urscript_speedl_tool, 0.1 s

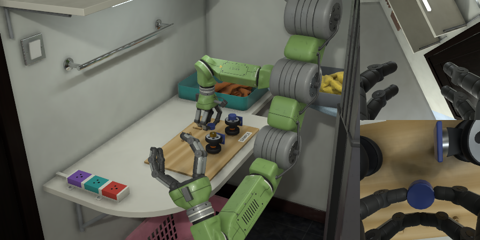R 73 874 1707, 0 100 0, -61 0 -79, 27, tips 17 -20 130, 18 22 130, -18 5 129, -18 -5 130. L -43 543 972, -36 -73 58, -89 45 1, 61, tips 19 39 147, 18 -39 147, -18 -39 147, -18 39 147. Base. Camera 1697, -2 44 90, 100 4 0

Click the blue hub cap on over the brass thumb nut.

speedl(in_tool([0.075, 0.150, -0.085, 0.00, 0.00, 0.00]), a=5) # right
rq_move(230) # right
set_thumb([0.000, 0.000, 0.000]) # right
set_index([0.000, 0.000, 0.000]) # right
set_middle([0.000, 0.000, 0.000]) # right
set_ring([0.000, 0.000, 0.000]) # right
speedl(in_tool([0.000, 0.000, 0.000, 0.00, 0.00, 0.00]), a=5) # left
rq_move(130) # left
set_thumb([0.000, 0.000, 0.000]) # left
set_index([0.000, 0.000, 0.000]) # left
set_middle([0.000, 0.000, 0.000]) # left
set_ring([0.000, 0.000, 0.000]) # left
set_base([0.000, 0.000, 0.00])
